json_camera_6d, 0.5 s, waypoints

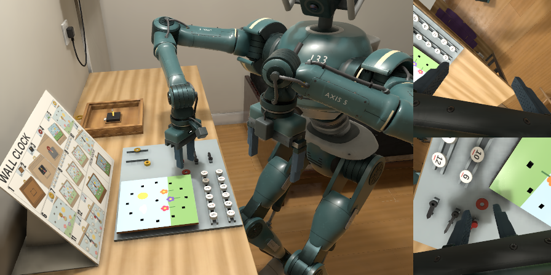R -63 68 1117, 2 85 52, -60 43 -67, 38. L 140 52 795, 2 85 52, 61 40 -68, 110. Base. Camera 690, -3 -85 -52
{"right": {"position": [-0.063, 0.068, 1.117], "rotation": [0.796, 0.302, -0.525, -0.605, 0.426, -0.673], "gripper": 0.038}, "left": {"position": [0.140, 0.052, 0.795], "rotation": [0.792, -0.333, 0.512, 0.610, 0.401, -0.684], "gripper": 0.110}, "base": [0.000, 0.000, 0.000]}

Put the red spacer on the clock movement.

{"right": {"position": [-0.062, 0.097, 1.134], "rotation": [0.796, 0.303, -0.523, -0.605, 0.426, -0.673], "gripper": 0.038}, "left": {"position": [0.140, 0.052, 0.795], "rotation": [0.792, -0.333, 0.512, 0.610, 0.401, -0.684], "gripper": 0.110}, "base": [0.000, 0.000, 0.000]}
